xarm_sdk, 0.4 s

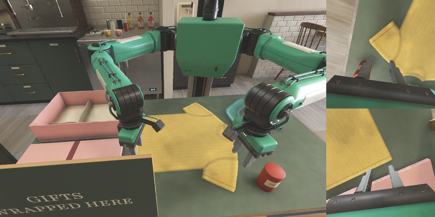R 706 -209 103, -1 0 -100, 100 -1 -1, 39. L 687 130 128, -1 0 -100, -89 -45 1, 42. Base. Camera 1023 -37 541, -77 -18 -61, -22 98 -2
right.set_servo_cartesian([705.7, -209.4, 102.6, -179.7, 0.2, 89.3])
right.set_gripper_position(304)
left.set_servo_cartesian([687.4, 129.9, 127.6, 179.4, 0.5, -63.4])
left.set_gripper_position(324)
base.move(0.0, 0.0, 0.0)

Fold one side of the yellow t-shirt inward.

right.set_servo_cartesian([710.2, -209.0, 89.2, -179.5, 0.2, 99.8])
right.set_gripper_position(257)
left.set_servo_cartesian([702.1, 113.1, 97.4, 179.5, 0.3, -70.1])
left.set_gripper_position(293)
